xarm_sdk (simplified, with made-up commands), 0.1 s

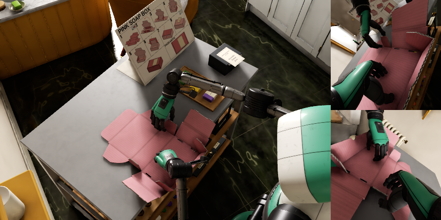R 626 -122 785, -10 -6 -99, 3 100 -7, 39, tips 15 20 124, 21 74 126, 4 74 126, -12 74 122, -28 76 109. L 507 23 757, 5 3 -100, -85 53 -3, 58, tips 13 -9 124, 21 -83 125, 4 -82 125, -12 -83 122, -27 -85 109. Base. Camera 172 475 1904, 36 -47 -81, -80 -60 -1
right.set_servo_cartesian([625.9, -122.3, 784.6, -176.2, -5.9, 178.0])
right.set_gripper_position(342)
right.move_thumb(15.0, 20.1, 124.2)
right.move_index(21.2, 73.6, 125.6)
right.move_middle(4.1, 73.8, 125.6)
right.move_ring(-12.5, 74.0, 121.6)
right.move_little(-27.5, 76.2, 109.3)
left.set_servo_cartesian([506.8, 23.2, 757.3, -178.4, 3.2, -122.0])
left.set_gripper_position(517)
left.move_thumb(13.0, -9.0, 123.9)
left.move_index(20.6, -82.7, 124.9)
left.move_middle(4.3, -82.3, 125.0)
left.move_ring(-12.4, -83.2, 122.0)
left.move_little(-27.3, -85.5, 109.4)
base.move(0.0, 0.0, 0.0)

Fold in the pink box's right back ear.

right.set_servo_cartesian([627.9, -122.2, 782.3, -176.0, -6.0, 178.1])
right.set_gripper_position(344)
right.move_thumb(14.7, 20.4, 124.2)
right.move_index(21.2, 73.8, 125.6)
right.move_middle(4.2, 74.0, 125.6)
right.move_ring(-12.4, 74.7, 121.6)
right.move_little(-27.5, 76.9, 109.3)
left.set_servo_cartesian([505.5, 26.3, 736.2, -178.9, 3.2, -122.1])
left.set_gripper_position(487)
left.move_thumb(14.9, -12.2, 124.7)
left.move_index(20.5, -82.0, 125.6)
left.move_middle(4.3, -82.5, 125.0)
left.move_ring(-12.4, -83.4, 122.0)
left.move_little(-27.2, -85.5, 109.4)
base.move(0.0, -0.2, 0.0)
